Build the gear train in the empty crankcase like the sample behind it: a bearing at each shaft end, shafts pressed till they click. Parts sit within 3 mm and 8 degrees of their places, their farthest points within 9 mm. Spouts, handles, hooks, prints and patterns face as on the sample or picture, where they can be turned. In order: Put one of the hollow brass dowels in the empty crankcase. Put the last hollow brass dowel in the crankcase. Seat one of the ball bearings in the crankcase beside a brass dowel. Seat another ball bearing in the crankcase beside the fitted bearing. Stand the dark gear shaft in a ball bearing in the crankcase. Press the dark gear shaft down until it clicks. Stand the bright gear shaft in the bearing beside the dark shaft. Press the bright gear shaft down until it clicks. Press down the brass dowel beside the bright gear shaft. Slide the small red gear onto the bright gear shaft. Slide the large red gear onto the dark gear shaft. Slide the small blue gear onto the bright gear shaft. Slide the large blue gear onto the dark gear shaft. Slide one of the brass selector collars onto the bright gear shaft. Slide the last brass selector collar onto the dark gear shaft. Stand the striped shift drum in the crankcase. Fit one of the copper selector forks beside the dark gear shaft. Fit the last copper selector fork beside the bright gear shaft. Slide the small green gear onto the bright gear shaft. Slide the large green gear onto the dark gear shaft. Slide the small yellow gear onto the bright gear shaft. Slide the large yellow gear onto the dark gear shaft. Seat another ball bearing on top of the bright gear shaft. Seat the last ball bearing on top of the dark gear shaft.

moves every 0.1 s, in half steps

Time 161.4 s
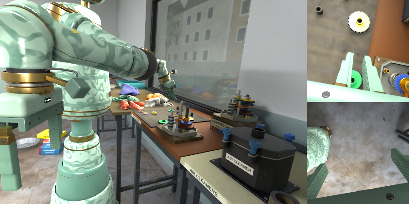C512 R448542319499600500503500400110e489495378 L532546504545587520540500408018e478500557

L511534604
L511532604
L511532604
L511532604
L511534606
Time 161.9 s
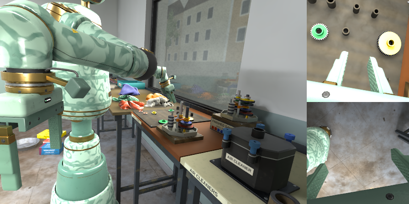C512 R448542319499600500503500400110e489495378 L536556532545587520540500408035e465499575

L511532604
L509534604
L509538596
L509548584
L508548560
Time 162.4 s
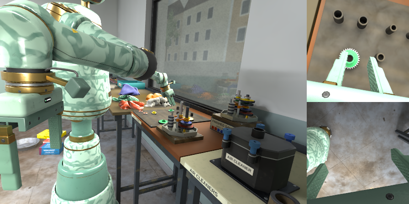C512 R448542319499600500503500400110e489495378 L539567558545587520540500408035e456497583

L502542528
L498526504
L498512498
hold
hold
hold
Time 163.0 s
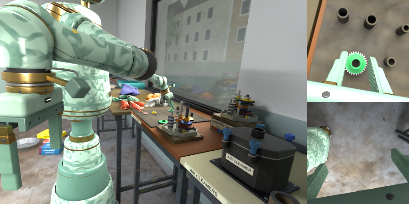C512 R448542319499600500503500400110e489495379 L539572560545587520540500408035e455499583

L500504500
L498510500
L498514500
L500514498
L500512498
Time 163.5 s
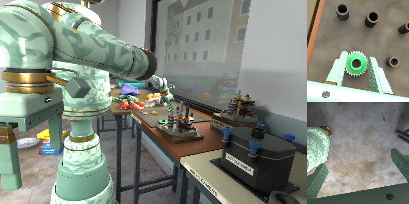C512 R448542319499600500503500400110e489495379 L539575560545587520540500408035e455500582

hold
hold
L498500500500500500465
hold
hold
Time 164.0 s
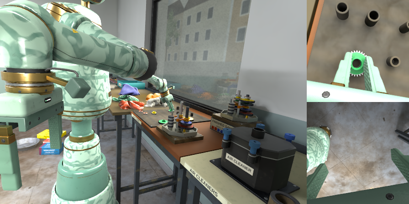C512 R448542319499600500503500400110e489495379 L539576559545587520540500408021e455501582

hold
L500498500
L500484500
L500468496
L500448476
L500434452
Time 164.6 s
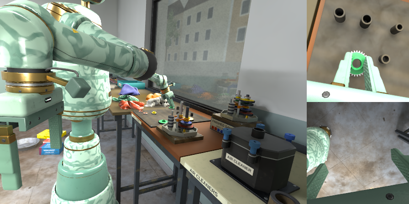C512 R448542319499600500503500400110e489495379 L539568556545587520540500408021e455498583

L500434428
L501444408
L501452398
L501456398
L501458398
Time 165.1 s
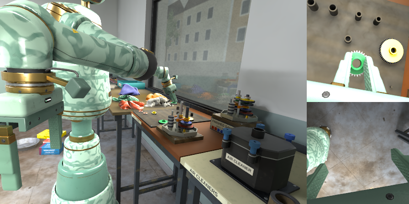C512 R448542319499600500503500400110e489495379 L539554531545587520540500408021e465498576

L501458398
L501456398
L501456398
L501456398
L501456398
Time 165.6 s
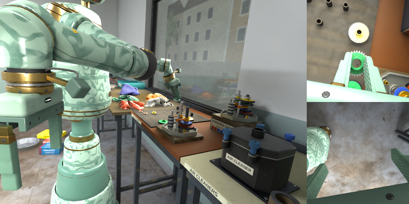C512 R448542319499600500503500400110e489495379 L539543503545587520540500408021e478498558

L501456398
L499456398
L499458398500500500500
L501460400
L501472404
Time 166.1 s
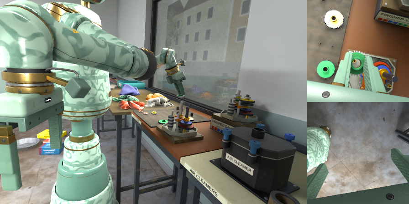C512 R448542319499600500503500400110e489495379 L539532479545587520540501409021e489493535

L501488416
L498510450
L498524482
L498520500
hold
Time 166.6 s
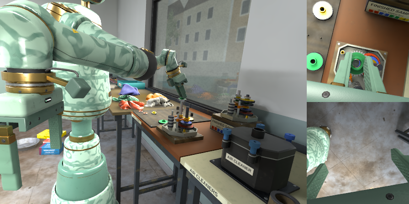C512 R448542319499600500503500400110e489495379 L539535467545587520540500408021e490493523

hold
hold
L500502500
L500506500
L500510498
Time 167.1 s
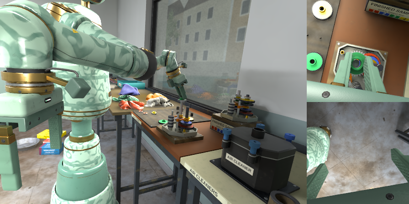C512 R448542319499600500503500400110e489495378 L539536467545587520540500408021e490493524

L498512500
L498516500
L498524500
L500530500
L500534500
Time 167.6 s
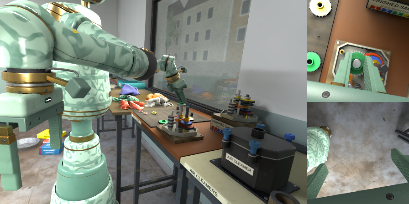C512 R448542319499600500503500400110e489495379 L539542467545587520540500409021e488496523

L498536500
L498540500
L500540500
L500538500
L498526500
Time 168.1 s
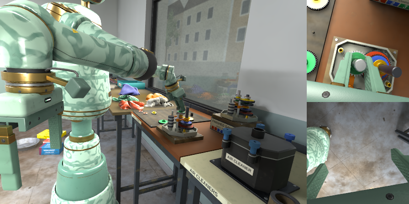C512 R448542319499600500503500400110e489495379 L539552467545587520540500408021e486501522

L498512500
L500504500
hold
hold
hold
L500502500500500500510
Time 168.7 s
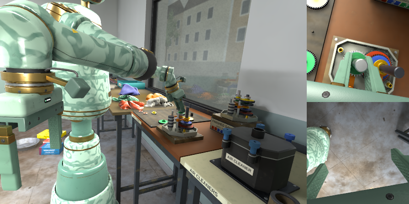C512 R448542319499600500503500400110e489495379 L539554467545587520540500409021e486501522

L500502500500500500508
hold
L498500500
L498492500
L498480500
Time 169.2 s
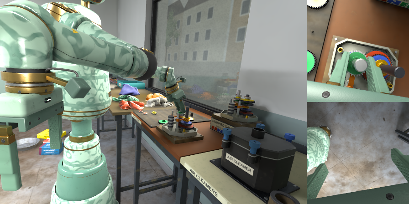C512 R448542319499600500503500400110e489495379 L539554466545587520540500409029e486501522

L500460500
L500438502
L498418502
L494406506
L486430520
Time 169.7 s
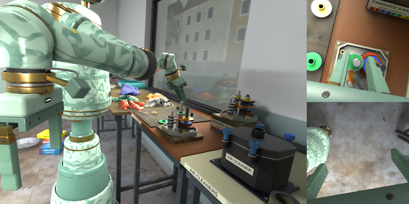C512 R448542319499600500503500400110e489495379 L539536467545587520540500408029e489494524

L470484542
L460534556
L460564558
L462576554500498502506
L462578552
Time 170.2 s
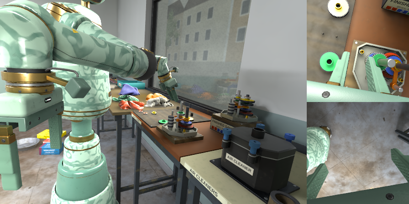C512 R448542319499600500503500400110e489495378 L530544480545587520541500409035e485500539

L464580550
L464580550
L468578546
L474576536
L484564522
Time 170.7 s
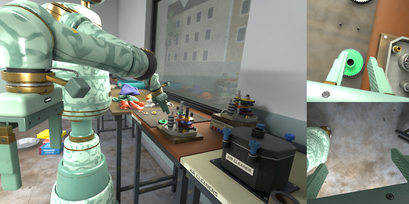C512 R448542319499600500503500400110e489495378 L521565492545587520541500409035e475509550

L494544508
L498526502
hold
hold
hold
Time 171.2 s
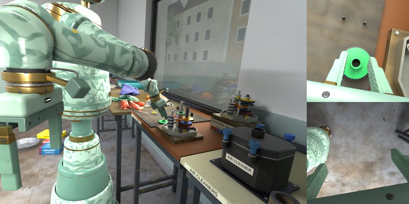C512 R448542319499600500503500400110e489495379 L520572493545587520541500409035e474512550

L500504500
L500510500
L498514500
L498516500
L500512500
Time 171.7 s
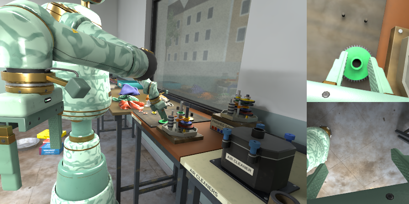C512 R448542319499600500503500400110e489495379 L520575493544587520541500409035e473513550

L500506500
hold
hold
L500500500500500500465
hold
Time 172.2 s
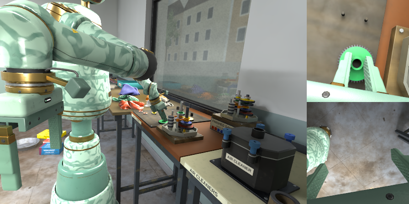C512 R448542319499600500503500400110e489495379 L520576493545587520541500409022e473513550

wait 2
L498498500
L498486500
L500470500
L500444500
L500420498
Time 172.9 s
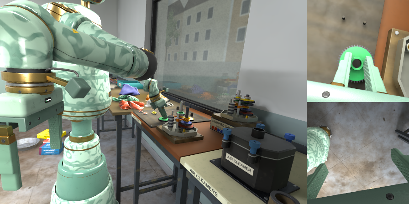C512 R448542319499600500503500400110e489495379 L520570493544587520541500409022e474511551

L502404492
L502400484
L506402466
L512408452
L520418438
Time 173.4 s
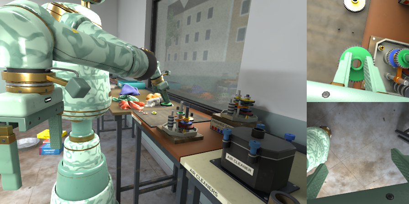C512 R448542319499600500503500400110e489495379 L521545487544587520541500409022e482501546

L528426430
L536434428
L546438430
L552444430
L558452430
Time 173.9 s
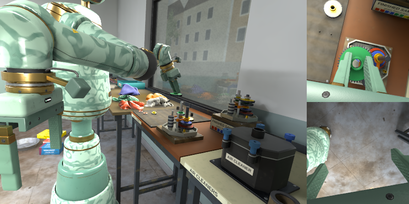C512 R448542319499600500503500400110e489495379 L533528468544587521541501409022e491489526

L560476432
L558504436
L538540456
L518564480
L506560496
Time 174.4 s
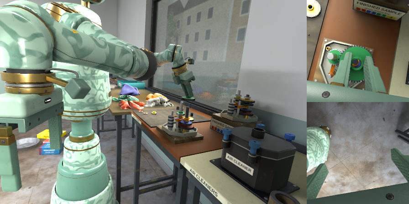C512 R448542319499600500503500400110e489495379 L544530454544587521541501409022e489489508

L500540502
L498520502500502498500
hold
hold
hold
hold
